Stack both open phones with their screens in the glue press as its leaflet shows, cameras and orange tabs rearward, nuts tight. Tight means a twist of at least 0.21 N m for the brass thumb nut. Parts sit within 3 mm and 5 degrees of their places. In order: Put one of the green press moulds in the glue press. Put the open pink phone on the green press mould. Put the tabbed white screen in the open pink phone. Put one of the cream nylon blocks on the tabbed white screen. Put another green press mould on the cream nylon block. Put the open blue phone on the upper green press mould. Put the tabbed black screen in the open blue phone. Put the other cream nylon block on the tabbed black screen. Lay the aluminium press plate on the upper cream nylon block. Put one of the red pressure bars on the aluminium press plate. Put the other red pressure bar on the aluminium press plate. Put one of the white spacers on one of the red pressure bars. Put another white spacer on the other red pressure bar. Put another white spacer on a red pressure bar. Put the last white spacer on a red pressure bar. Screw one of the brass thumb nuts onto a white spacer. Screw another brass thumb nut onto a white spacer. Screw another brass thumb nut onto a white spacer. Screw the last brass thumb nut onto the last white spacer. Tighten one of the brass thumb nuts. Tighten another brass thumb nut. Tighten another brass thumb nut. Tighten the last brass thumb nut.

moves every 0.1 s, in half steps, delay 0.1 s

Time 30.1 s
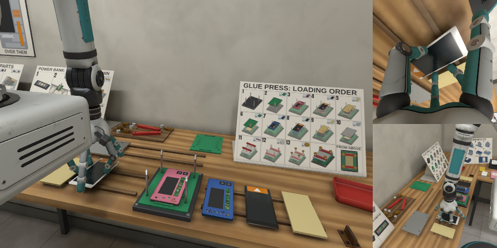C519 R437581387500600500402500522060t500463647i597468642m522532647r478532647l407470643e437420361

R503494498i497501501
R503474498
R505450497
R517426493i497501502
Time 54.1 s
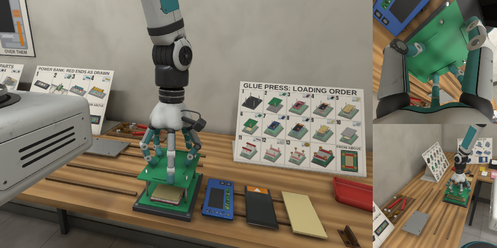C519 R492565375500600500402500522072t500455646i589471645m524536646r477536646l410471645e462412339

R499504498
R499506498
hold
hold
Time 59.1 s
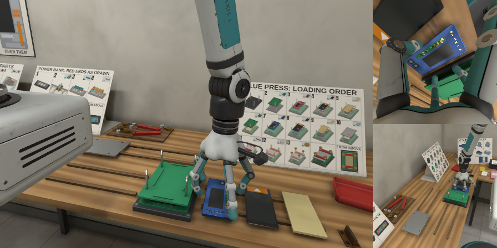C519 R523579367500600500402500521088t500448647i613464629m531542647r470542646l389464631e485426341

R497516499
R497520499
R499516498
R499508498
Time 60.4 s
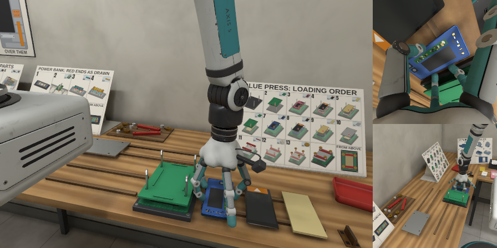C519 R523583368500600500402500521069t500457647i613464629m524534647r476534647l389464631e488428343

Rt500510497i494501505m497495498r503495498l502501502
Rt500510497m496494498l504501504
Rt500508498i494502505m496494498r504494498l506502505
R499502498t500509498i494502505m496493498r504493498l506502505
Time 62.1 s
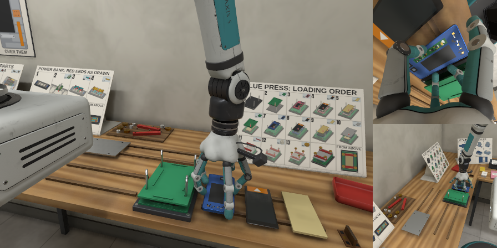C519 R523580368500600500402500521064t500460646i590471645m522533646r478533646l400467640e486426341

R499474498
R497450499
R489424501
R480406502
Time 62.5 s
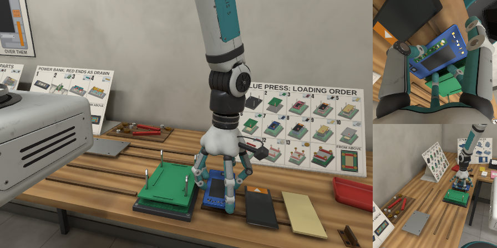C519 R523574368500600500402500521064t500460646i589471645m522533646r478533646l400467640e482422339

R460406507
R441418513
R419446519
R403478520
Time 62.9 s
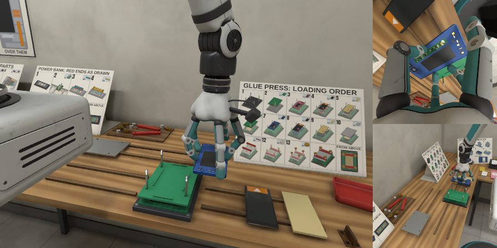C519 R515555369501600500402500521064t500460646i589471645m522533646r478533646l400467640e467411331

R410510519
R425536517
R453558510
R477570504
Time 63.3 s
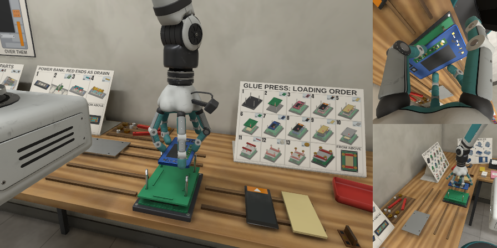C519 R495556374501600500402501521063t500460646i589471645m522533646r478533646l400467640e458408332

R493564499501502502500
R499546498
R499522498
hold
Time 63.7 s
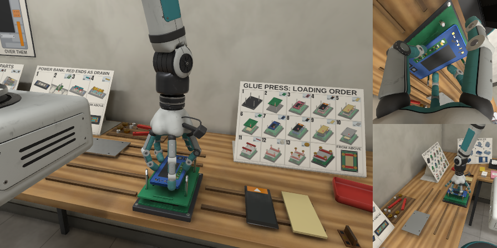C519 R492570375500600500402500521063t500460646i589471645m522533646r478533646l400467640e465414342

hold
hold
R501508497
R501518497
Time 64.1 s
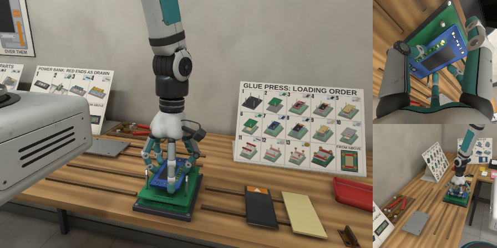C519 R492570375500600500402500521063t500460646i589471645m522533646r478533646l400467640e466415342

R501518497
R501512497
R501510497
R499508498
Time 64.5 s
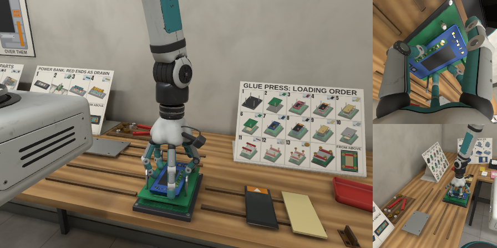C519 R492574374500600500402500521063t500460646i589471645m522533646r478533646l400467640e468417345

R499504498
hold
hold
R499496498
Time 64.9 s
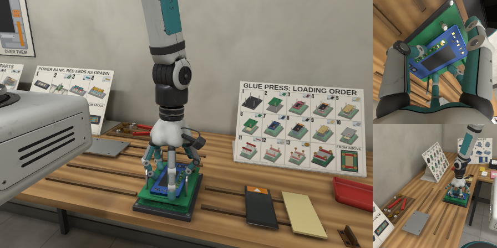C519 R492575374501600500402501521064t500461646i589471645m522533646r478534646l400467640e468418346

R499492498
hold
hold
R499496498
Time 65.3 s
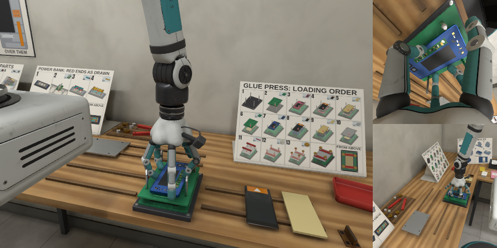C519 R492574374500600500402500521063t500460646i589471645m522533646r478533646l400467640e468417345

hold
hold
R501500497
R502504499
R500506500
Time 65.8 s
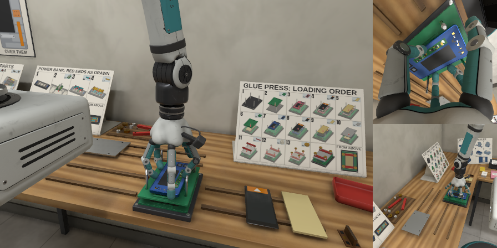C519 R492574374500600500402500521063t500460646i589471645m522533646r478533646l400467640e468417345

R499504498
hold
R499504498
hold
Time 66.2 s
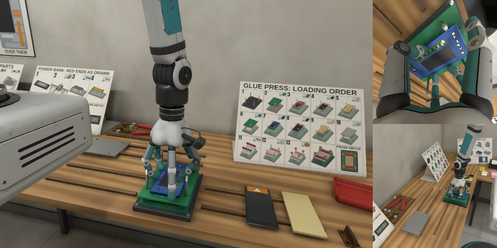C519 R492575375500600500402500521063t500460646i589471645m522533646r478533646l400467640e468418346

hold
R499500498
R499496498
R499496498
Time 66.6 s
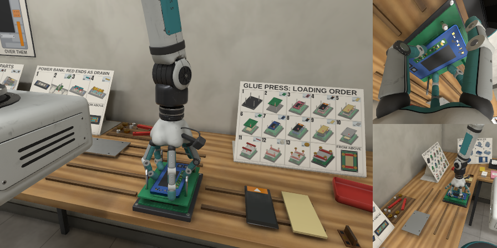C519 R492575375501600500402501521063t500461646i589471645m522533646r478533646l400467640e468418346

R499496498
R499498498
R499500498
R499502498
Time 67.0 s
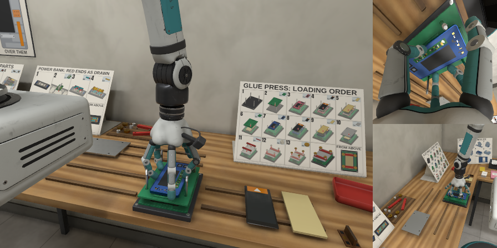C519 R492575375500600500402500521063t500460646i589471645m522533646r478533646l400467640e468417345

hold
R499500498
R499500498
R501500497
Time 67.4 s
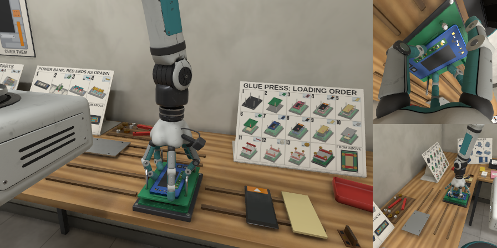C519 R492575375500600500402500521063t500460646i589471645m522533646r478533646l400467640e468418346

hold
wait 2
Rt500509498i502500499m498493498r502494498l499500499
Rt500503499i511497494m501497499r499498499l494498496
Rt500496500i517495489m504502500r496502500l490497492
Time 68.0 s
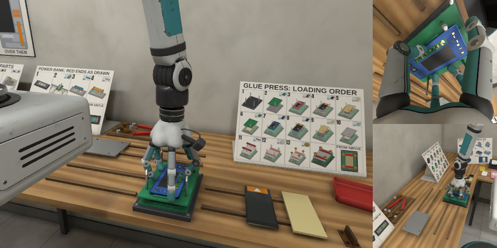C519 R492576374500600500402500521063t500460646i590471645m522533646r478533646l400468640e469418346

Rt500494500i515495490m506504500r495504500l489496490
Rt500493501i512496491m506505501r495505501
R499500498i509497493m503503500r497503500l495498495
Rt500498500i507498494r499501500l497499498
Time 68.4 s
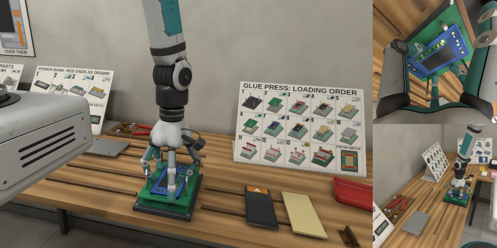C519 R492576374500600500402500521075t500454647i607465634m527537647r473537647l389464631e469418346

hold
Rt500501500
hold
hold
R503474498t500497500m501503500r498502500
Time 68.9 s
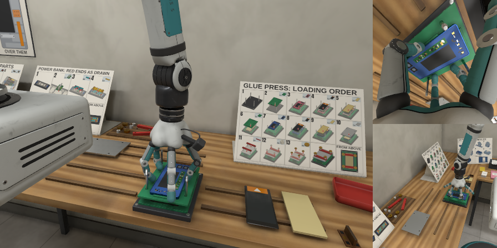C519 R492576375500600500402500521077t500454647i613464629m528537646r473537646l387463629e469418346

R513448495t500496500
R546438488t500497500m501502500
R579440481
R606458477r500501500
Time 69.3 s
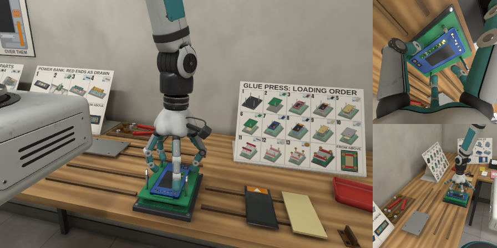C519 R497567373500600500402500521082t500451647i613463629m528540646r471539646l387463629e466413339

R620478473
R624494471
R619506471
R610524475
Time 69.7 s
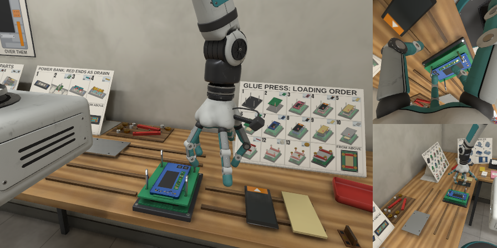C519 R522561368499600501402499521082t500451647i613463629m528540646r471540646l387463629e474415333

R596540478
R573556484
R551568489
R528564493
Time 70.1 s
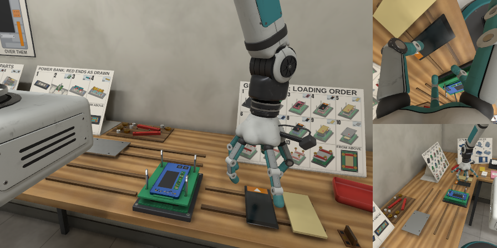C519 R544569363499600500402499521082t500451647i613463629m528540646r471540646l387463629e489426334

R510550497
R499526498
R497508499
hold
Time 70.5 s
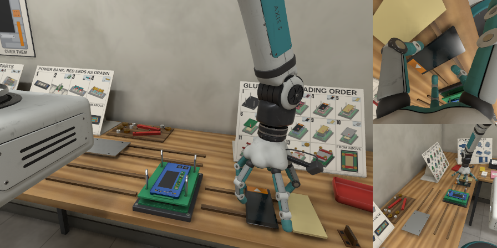C519 R548580362499600500402499521082t500451647i613463629m528540646r471540646l387463629e497434336

R497498499
hold
hold
R496508498
R496518498
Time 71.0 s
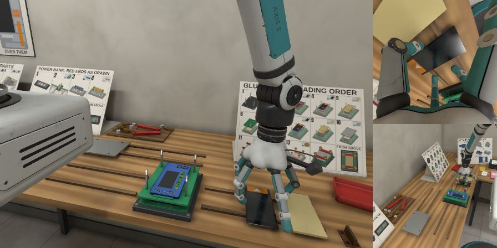C519 R548581363500600500402500521082t500451647i613463629m528540646r471540646l387463629e497434337

R497520499
R497516499
R497508499
hold
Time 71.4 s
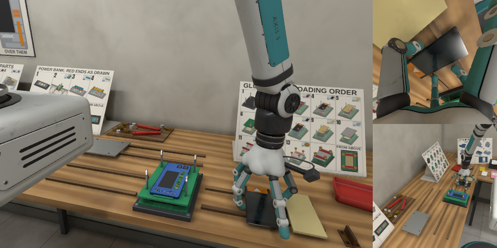C519 R547585362500600500402500521082t500451647i613463629m528540646r471540646l387463629e498436338

hold
Rt500504500m498497500r502497500
Rt500507500m496494500r504495500
Rt500510500m494492500r506492500
Rt500511500m494491500r506491500
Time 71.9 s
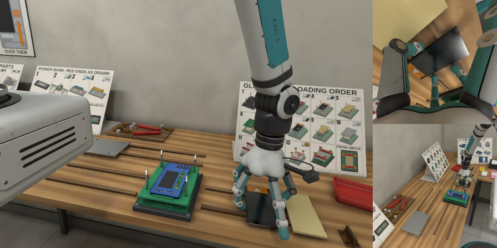C519 R547585363500600500402500521076t500454647i613463629m527537646r473538646l387463629e498436338

Rt500502500r507490500
Rt500503498i499500501m500499499r500499499
Rt500508497i497501503m497495498r503495498l502501502
Rt500510498i494502505m496495498r503495498l506502505
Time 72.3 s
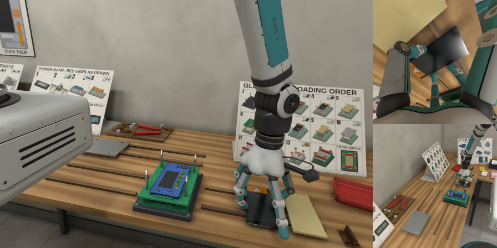C519 R547585363500600500402500521062t500460647i613463629m523531647r478531647l387463629e498436338

Rt500508498i494502505m496494498r504494498l506502506
R499498498t500508498i494502505m496493498l506502505
R499496498i494502505l506502505
R499494498i494502505l506502505
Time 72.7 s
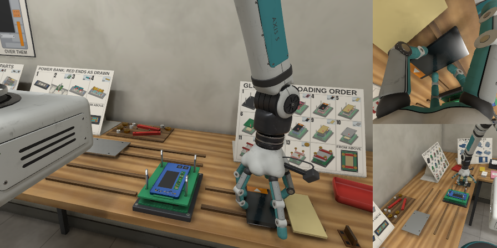C519 R547585363500600500402500521061t500463646i607465634m522532646r477532647l393465634e498436338

R499486498i494502504l506502504
R497478499i494502504l505502504
R497480499i493502504
R497490499i493502504l504501502
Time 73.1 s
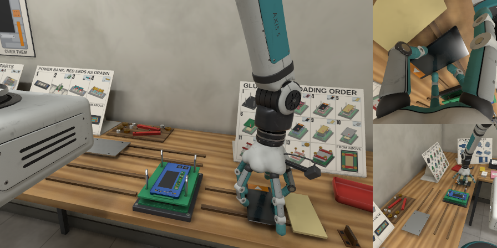C519 R548582363500600500402500521061t500463646i599468640m522532646r478532646l400467640e497435337

Ri493502504l501500500
hold
Ri496501502l503501501
R499486498l505502503
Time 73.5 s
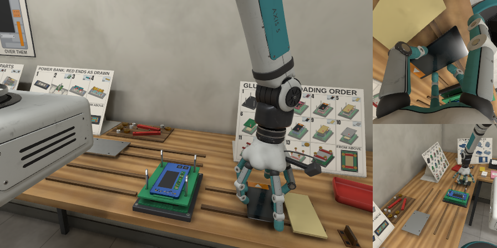C519 R547581363500600500402500521061t500463646i592470644m522532646r478532646l402468641e497434337

R497464499
R490440499l505502503
R480420502
R463412507
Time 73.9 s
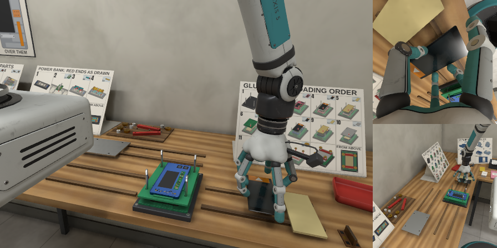C519 R547574363500600500402500521060t500463646i590471645m522532646r478532646l407470644e493429335

R442418512
R426434515
R411454518
R403472520
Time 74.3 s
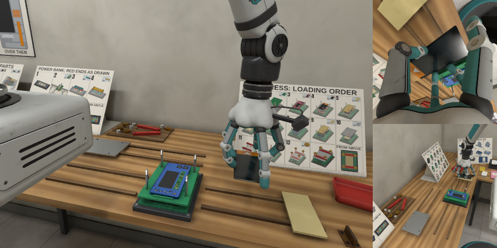C519 R535557365500600500402500521060t500463646i590471645m522531646r478532646l410471645e478416331

R399486520
R397494521
R397498521
R402508518
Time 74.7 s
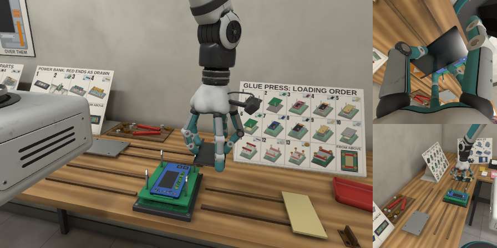C519 R513553370501600500402501521060t500463646i590471645m522531646r478532646l410471645e465410330

R413522517
R436542513
R465562506
R485564502
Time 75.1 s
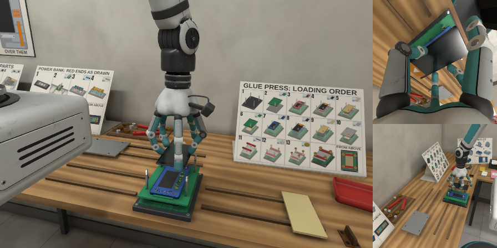C519 R494558374501600500402501521060t500463646i590471645m522531646r478532646l410471645e459409334

R496552500
R499532498
R501512497
hold
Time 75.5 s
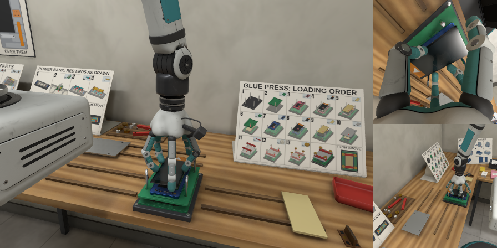C519 R492570375500600500402500521060t500463646i590471645m522531646r478532646l410471645e465414342

R499498498
hold
R499504498
R499514498
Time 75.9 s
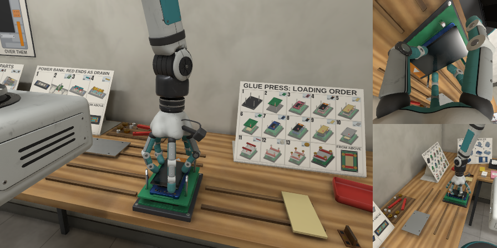C519 R492570375500600500402500521060t500463646i590471645m522531646r478532646l410471645e465415342

R499518498
R499514498
R501512497
R502510499
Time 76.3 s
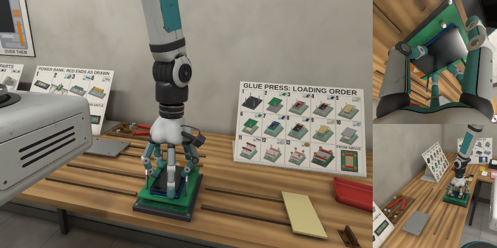C519 R492574375500600500402500521060t500463646i590471645m522531646r478532646l410471645e467417345

R500506500t500507498i502500499m497495498l498499499
Rt500502499i511497494m500498499r501498499l490496494
Rt500496500i513496492m503503500r497503500l484495489
Rt500494500i516495490m504504500r496504500l486495490
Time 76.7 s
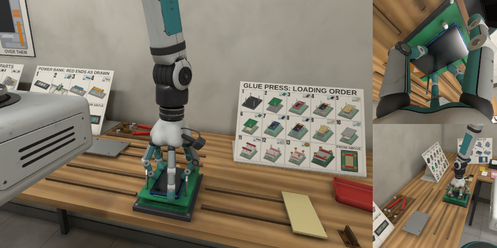C519 R492575375500600500402500521060t500462646i596469642m522531646r478531646l405469642e468418346

Rt500493501i512496491m504505501r496505501l488496491
Rt500494501i511496491l491497493
Rr499501500l494498495
hold
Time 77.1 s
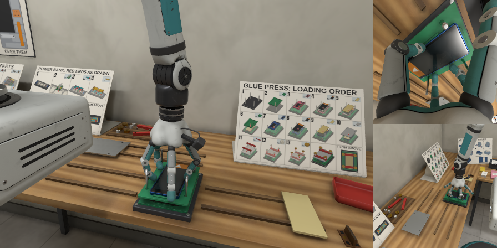C519 R492575375500600500402500521073t500455647i611464631m526536647r474536647l389464631e468418346

R501498497t500501500i501500499
Rm499500500l499500499
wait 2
R502476496t500497500m502503500r498503500
R513454495m503503500
